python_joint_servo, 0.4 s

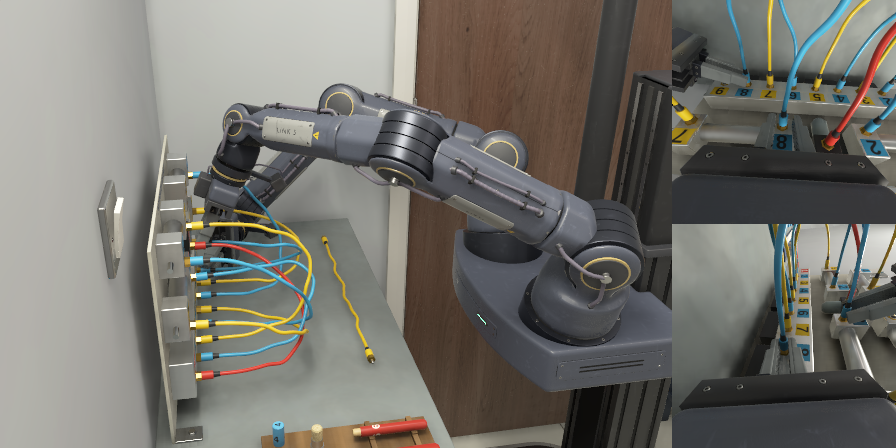R joints 20 68 -3 63 -106 -71 130, 664 -168 77, 40 90 -15, 0 17 99, 12. L joints -18 67 34 49 -66 69 51, 662 -79 185, 42 -1 -91, 3 100 0, 23. Torso joints 503. Base. Camera 617 1054 727, -15 -89 -42, -99 17 0
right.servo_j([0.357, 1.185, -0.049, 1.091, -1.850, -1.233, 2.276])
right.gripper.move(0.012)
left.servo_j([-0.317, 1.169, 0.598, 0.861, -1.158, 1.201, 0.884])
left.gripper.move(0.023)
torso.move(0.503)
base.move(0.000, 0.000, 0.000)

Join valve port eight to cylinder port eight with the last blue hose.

right.servo_j([0.358, 1.179, -0.044, 1.110, -1.839, -1.217, 2.260])
right.gripper.move(0.023)
left.servo_j([-0.317, 1.164, 0.598, 0.868, -1.158, 1.200, 0.888])
base.move(0.000, 0.000, -0.001)
